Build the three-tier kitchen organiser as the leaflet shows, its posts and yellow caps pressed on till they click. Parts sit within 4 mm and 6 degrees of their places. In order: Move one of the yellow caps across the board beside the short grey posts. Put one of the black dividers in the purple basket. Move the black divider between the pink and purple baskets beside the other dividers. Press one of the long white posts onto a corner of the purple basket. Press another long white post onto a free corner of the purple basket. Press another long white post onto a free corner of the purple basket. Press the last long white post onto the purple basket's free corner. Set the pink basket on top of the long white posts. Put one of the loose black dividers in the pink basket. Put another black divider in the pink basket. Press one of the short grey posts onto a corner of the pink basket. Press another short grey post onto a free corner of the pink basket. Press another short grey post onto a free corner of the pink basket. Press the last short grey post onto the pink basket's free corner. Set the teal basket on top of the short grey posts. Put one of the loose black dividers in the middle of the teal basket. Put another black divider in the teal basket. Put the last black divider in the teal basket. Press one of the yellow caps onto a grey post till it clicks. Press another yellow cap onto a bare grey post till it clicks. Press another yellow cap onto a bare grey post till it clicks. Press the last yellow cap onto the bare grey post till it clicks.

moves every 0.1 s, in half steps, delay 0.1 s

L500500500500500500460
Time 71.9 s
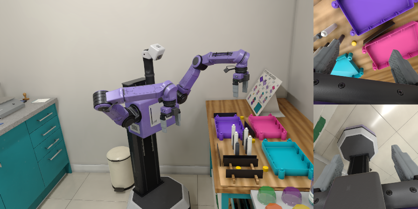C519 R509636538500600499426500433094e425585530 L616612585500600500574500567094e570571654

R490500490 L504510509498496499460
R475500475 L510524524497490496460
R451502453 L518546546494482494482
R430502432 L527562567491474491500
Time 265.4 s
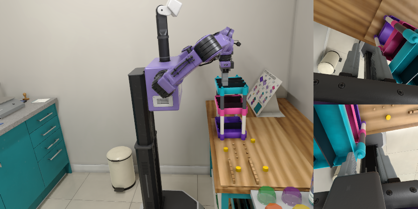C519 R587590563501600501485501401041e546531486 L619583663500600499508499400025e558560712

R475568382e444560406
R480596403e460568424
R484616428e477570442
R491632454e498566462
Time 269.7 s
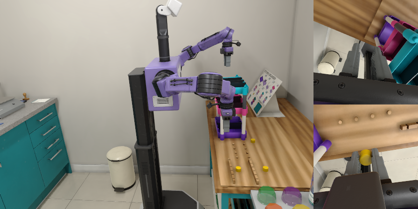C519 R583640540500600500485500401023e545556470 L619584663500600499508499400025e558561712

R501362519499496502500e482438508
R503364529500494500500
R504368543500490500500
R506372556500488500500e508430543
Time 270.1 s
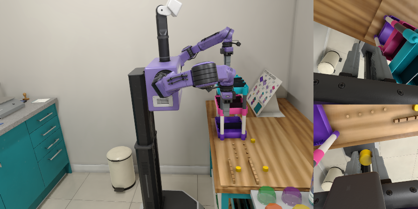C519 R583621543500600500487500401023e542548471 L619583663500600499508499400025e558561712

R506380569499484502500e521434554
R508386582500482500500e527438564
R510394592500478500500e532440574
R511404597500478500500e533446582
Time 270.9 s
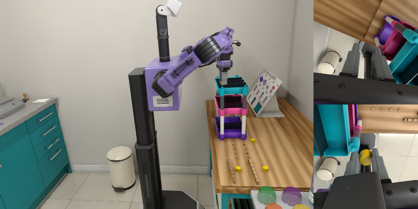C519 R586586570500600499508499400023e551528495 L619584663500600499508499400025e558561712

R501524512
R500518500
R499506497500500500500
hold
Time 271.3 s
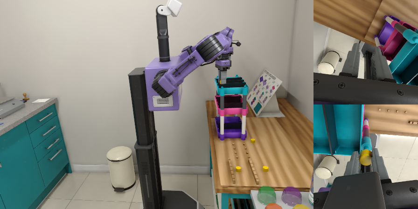C519 R586589573500600500511500401023e553529496 L619583663500600499508499400025e558561712

R499500502
hold
hold
R501510498
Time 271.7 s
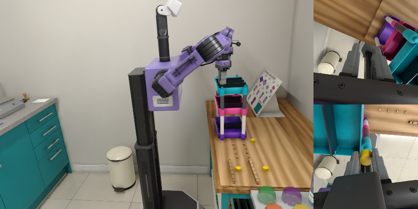C519 R586589574500600500511500401023e553529496 L619584664500600499508499400025e558561712

R500518500
R500526500
R499526502e511514497
R500524500
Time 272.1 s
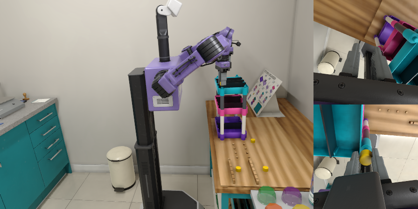C519 R586591574500600500511500401023e554530496 L619583663500600499508499400025e558561712

R500522500
R501524498
R500530500
R500528500
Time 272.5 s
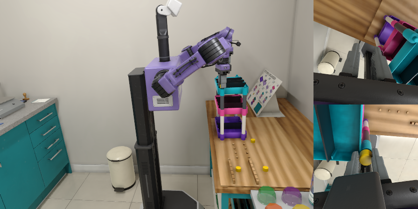C519 R586595573500600500511500401024e555532496 L618583663500600499508499400025e558560712

R500530500
R500530500
R502524501
R502512501
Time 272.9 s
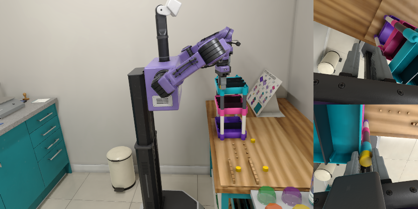C519 R586596573501600501511501401024e555532495 L618583663500600499508499400025e558560712

R502502501
R502494501e501500503
R502486501
R500484500
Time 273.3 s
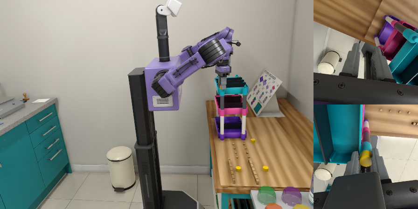C519 R586596573500600501511500401024e555532496 L619584663500600499508499400025e558561712

hold
hold
hold
R500498500
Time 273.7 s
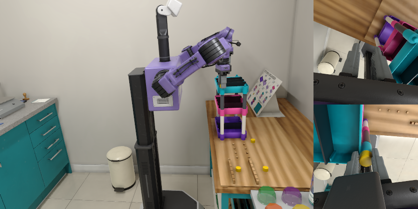C519 R586595574500600499511499401024e555532496 L619583663500600499508499400025e558560712

hold
R500502500
R500510500
R500512500501500498510
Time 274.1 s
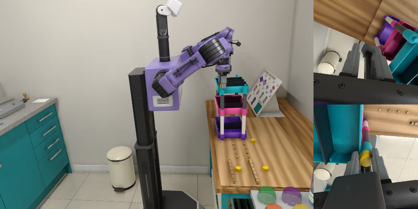C519 R586595574500600499511499401024e555532496 L619583663500600499508499400025e558560712

R500510500500500500508
R500504500500500500500
hold
R500494500
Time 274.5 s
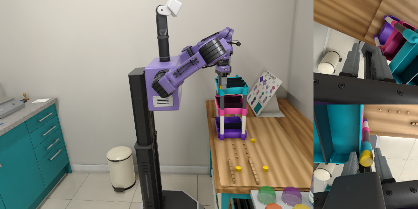C519 R586596574500600500511500401032e555532496 L619584663500600499508499400025e558560712

R500480500
R500470500
R500464500
R498472499
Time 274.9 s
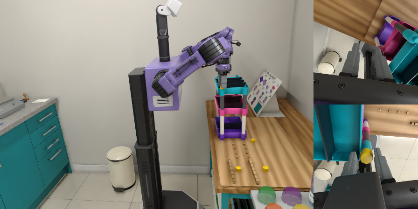C519 R586592574500600500511500401032e554530496 L619583663500600499508499400025e558560712

hold
R500494500
hold
R500500500500500500468
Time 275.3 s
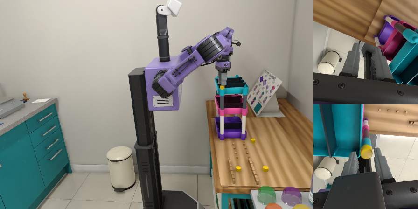C519 R586590574500600500511500401032e553529496 L619584663500600499508499400025e558560712

Re504508497
hold
hold
R500502500
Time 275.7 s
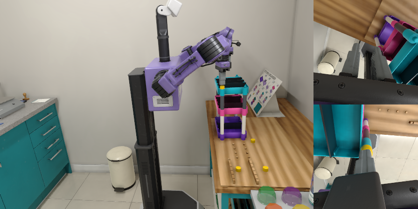C519 R586590574500600500511500401000e554530496 L619584663500600499508499400025e558561712

R500506500
R500510500
R500510500
R500508500
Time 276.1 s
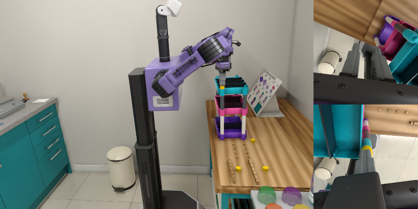C519 R586592574500600500511500401000e554531496 L619583663500600499508499400025e558561712

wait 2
R500510500
R500516500
R500524500
R500530500
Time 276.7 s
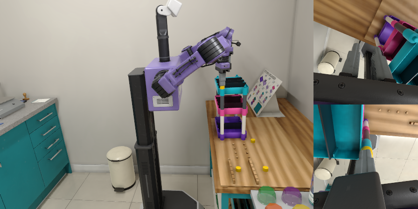C519 R586592574501600500511500401000e554531496 L618583663500600499508499400025e558561712

R500532500
R501530498
R501522498
R501512498
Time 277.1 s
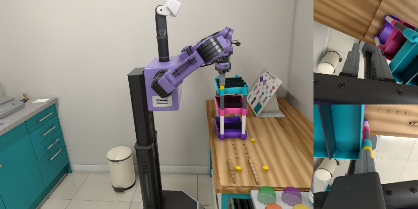C519 R586592574501600500511500401000e554530496 L618583663500600499508499400025e558561712

R501506498
R501504498
hold
hold
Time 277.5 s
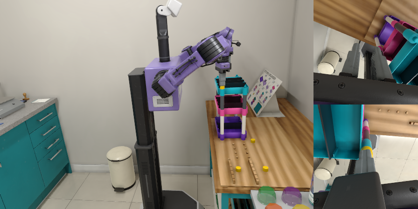C519 R586592574500600500511500401000e554530496 L619584663500600499508499400025e558561712

hold
R500512500
R500520500e511512497
R500530500
R500538500
